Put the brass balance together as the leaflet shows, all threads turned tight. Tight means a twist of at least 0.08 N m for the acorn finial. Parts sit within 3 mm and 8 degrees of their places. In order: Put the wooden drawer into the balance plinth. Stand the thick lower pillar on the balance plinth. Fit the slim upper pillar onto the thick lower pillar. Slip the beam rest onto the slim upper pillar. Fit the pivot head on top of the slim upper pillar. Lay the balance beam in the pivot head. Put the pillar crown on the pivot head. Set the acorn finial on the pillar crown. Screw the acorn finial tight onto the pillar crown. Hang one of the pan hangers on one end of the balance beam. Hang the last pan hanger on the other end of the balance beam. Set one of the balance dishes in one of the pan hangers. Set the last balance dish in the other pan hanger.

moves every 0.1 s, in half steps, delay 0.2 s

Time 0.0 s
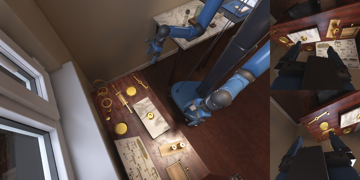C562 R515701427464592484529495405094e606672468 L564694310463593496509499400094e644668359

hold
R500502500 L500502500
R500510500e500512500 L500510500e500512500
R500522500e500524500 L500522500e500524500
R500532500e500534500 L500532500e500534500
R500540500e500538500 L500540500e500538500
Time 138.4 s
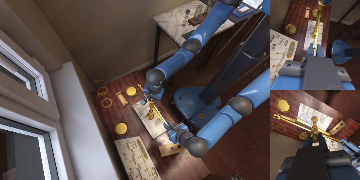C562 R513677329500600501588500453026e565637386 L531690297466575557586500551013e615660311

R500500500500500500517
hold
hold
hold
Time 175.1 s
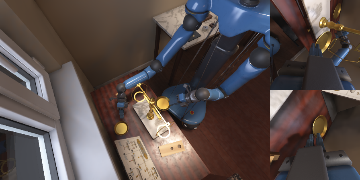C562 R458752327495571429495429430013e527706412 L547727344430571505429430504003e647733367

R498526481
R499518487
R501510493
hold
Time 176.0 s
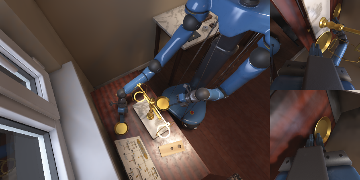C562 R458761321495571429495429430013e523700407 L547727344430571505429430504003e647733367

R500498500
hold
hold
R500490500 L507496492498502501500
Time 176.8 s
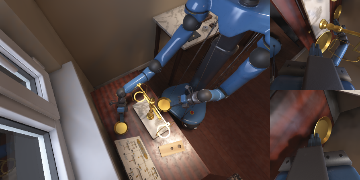C562 R457757321495571430495429429004e524701408 L550726340430571505429429506003e648733367

R501456579500512500500 L584482414500500500500
R505462603500512500500 L580486411
R512462613497512499500 L571490404
R521460614497510499500 L550494394500502500500
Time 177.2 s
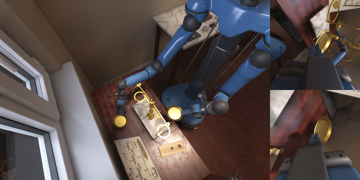C562 R457748331491571430491430429004e530710415 L565723323429571507430429506003e649733363

R527458613500506500500 L521498383500506500500
R528456610500508500500 L489498380497508499500
R527454608499510498500 L463496385497508499500
R530452609499510498500 L443494394498510501500
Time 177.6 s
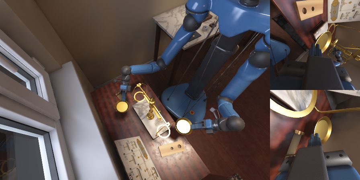C562 R462738360485571431486429431004e539721429 L575721297430570509430429508003e645730350

R534450608500508500500 L430492404498510501500
R547452599 L427496432498508501500
R561454586500498500500 L437504472500506500500
R566466558499494498500 L452508505
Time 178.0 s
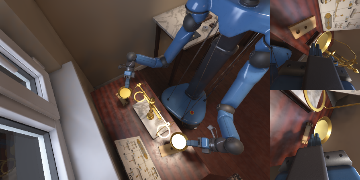C562 R470727383480571432480429432004e547726439 L562720275430570514431429514003e636721330

R561484518499494498500 L466510527
R547498487 L480510529
R532508470500498500500
R518510472 L499500503500502500500
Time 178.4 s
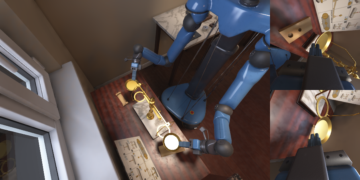C562 R482721393482571432482429432004e554729444 L554722275431571516431429516003e630718327

R507504486
hold
hold
hold
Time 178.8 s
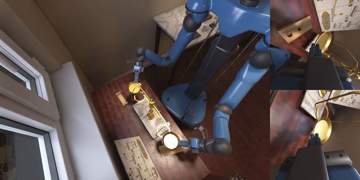C562 R487723388482571432482430431004e558730443 L553723277431571516431429516003e630718328

hold
R510500484 L491500515
R521500469 L482500532
R527500459500500500500 L478500543
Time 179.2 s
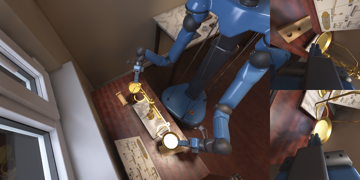C562 R487723388482571432482430431004e558730443 L553723277431571516431429516003e630718328

R528500456501500497500 L476500548499500498500
R530500455 L474500549
R528502456 L475502547
R519510469500500500500 L483508534500500500500
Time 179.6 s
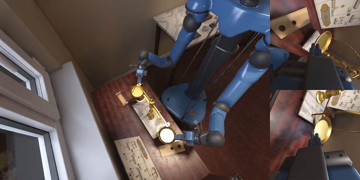C562 R493723378483572433481431431004e561731441 L547723287432572516430430517003e629721333

R511518486 L489516520
R505520496 L497518508
R502518499 L499516503
R500512500 L500512500498500501500
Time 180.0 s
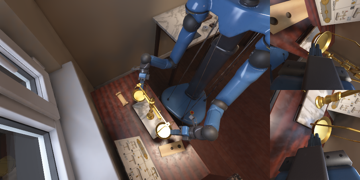C562 R496726373483572433481431430004e564731440 L544726294432572516430430517003e628722338

R500508500 L500510500
hold
hold
hold
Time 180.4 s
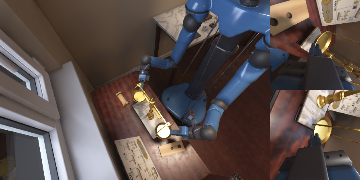C562 R496729372483572432481430431004e566732441 L543728294432571515431430517003e629723339

hold
hold
hold
R500502500502500499510 L500502500501500497510
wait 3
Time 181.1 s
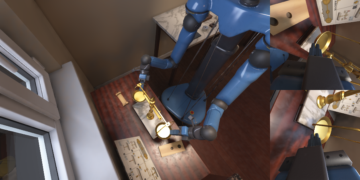C562 R496729373483572432481430431004e566732441 L543728294432572515430430517003e629723339

hold
hold
R501492508 L508492499
R504480518 L520480495
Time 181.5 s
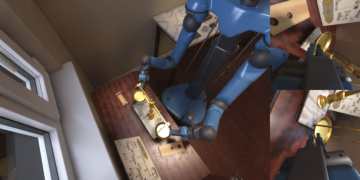C562 R496729372483572433481431430014e565732441 L543729294432572515430431517013e629723339

R508474532 L534474493
R510476546 L546476490
R516484559 L559484489
R518494569 L570494486
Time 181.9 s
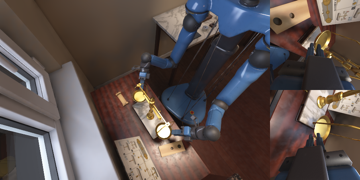C562 R497726376483572433481431430014e565732441 L548725293432572515430431517013e630723338

R517498567 L568498485
R512500551 L551500488
R508500532 L532500492
hold
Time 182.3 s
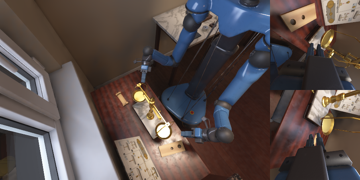C562 R500724389483572433481431430014e570733445 L560723290432572515430431517013e636725338

hold
hold
R500500500
hold
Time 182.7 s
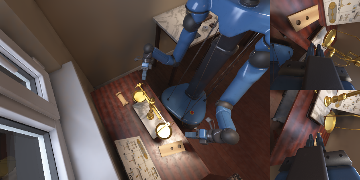C562 R502723395483572433481431430014e571733446 L566723289432572515430431517013e638725338

hold
hold
R499496494499512492519
R499492483499528483500
R497486473498548472500
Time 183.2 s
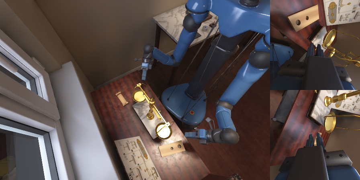C562 R502723394483572433480431431014e571733446 L566723289432572515430431517013e638725338

R497482464495564465500
R496480462490570463500
R497480464489568466500
R498484472490554474500
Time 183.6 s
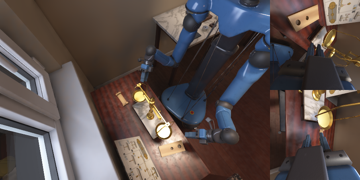C562 R501720388474575439440438449033e569732444 L566723289432572515430431517013e638725338

R499490483493536484500
R499496492496518491500
hold
hold
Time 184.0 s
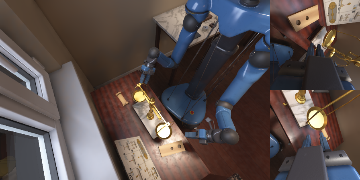C562 R501718383467577445418448477033e567732441 L566723289432572515430431517013e638725338

hold
R500496500 L500496500
R500484500e500488500 L500486500e501488502
R500470500e501472502 L501472502e501472502
R501458502e500460500 L501458502e501462502
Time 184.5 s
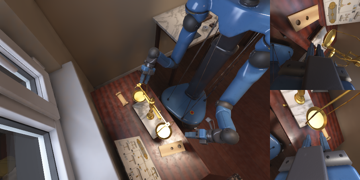C562 R500717382467577445417449479033e566732440 L566723289432572515430431517013e638725338

R503450501e494458496 L503448501e498458496
R502450499e494458496 L502450499e498458496
R500456500e497458497 L500456500e499458498
R500460500e500460500 L498460501e500460500
